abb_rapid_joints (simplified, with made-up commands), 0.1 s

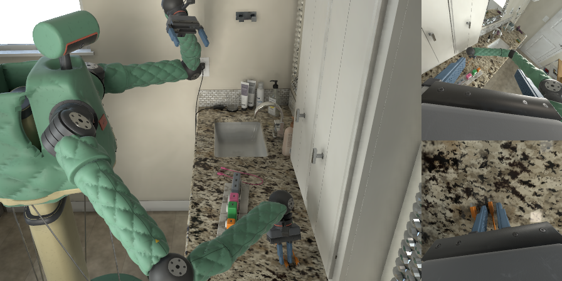R joints 48 52 -62 98 -135 102 128, 761 -437 20, 1 -42 -91, -100 -3 0, 20. L joints 77 32 -28 133 -86 82 36, 509 14 687, 23 -84 -49, -92 -36 17, 110. Torso joints 825. Base. Camera 372 -1354 1074, 12 86 -50, 99 -15 -2
T_ROB_R: MoveAbsJ [47.8,51.6,-62.3,97.7,-135.4,101.6,127.6], v10, fine, tool0;
T_ROB_R: g_MoveTo 20.4;
T_ROB_L: MoveAbsJ [76.9,31.8,-28.1,133.3,-85.7,81.8,35.5], v10, fine, tool0;
T_ROB_L: g_MoveTo 110.0;
Set_torso [824.6];
Set_base [0.0,0.0,0.0];

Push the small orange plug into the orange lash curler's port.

T_ROB_R: MoveAbsJ [47.6,51.6,-62.4,97.4,-135.6,101.2,127.6], v40, fine, tool0;
